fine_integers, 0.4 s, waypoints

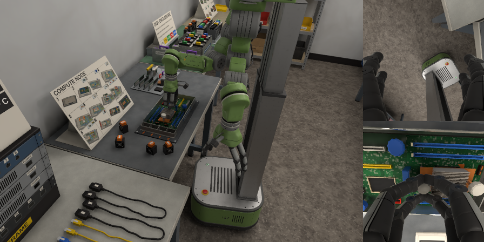R 380 108 70, 0 0 -100, 14 99 0, 0, tips 18 -3 146, 18 5 145, -18 5 146, -18 -4 146. L 115 607 179, 0 0 -100, 81 -58 0, 126, tips 18 74 147, 18 -74 147, -18 -74 147, -18 74 147. Base. Camera 197 1362 863, 8 -81 -58, -99 -13 4
37968,10767,6962,-2265,-31307,50,0,1849,-348,14557,1842,525,14526,-1842,493,14622,-1842,-382,14588,11475,60715,17919,27912,14347,16,12610,1843,7399,14658,1842,-7407,14654,-1842,-7407,14654,-1842,7405,14655,0,0,0

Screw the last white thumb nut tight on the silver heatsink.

37979,10821,6974,-16287,-26884,-20,0,1797,3058,11950,1842,-3979,10441,-1842,-4297,10227,-1842,4230,10285,11455,60718,17920,27909,14345,18,12610,1843,7399,14658,1842,-7407,14654,-1842,-7408,14654,-1842,7405,14655,-23,-11,1
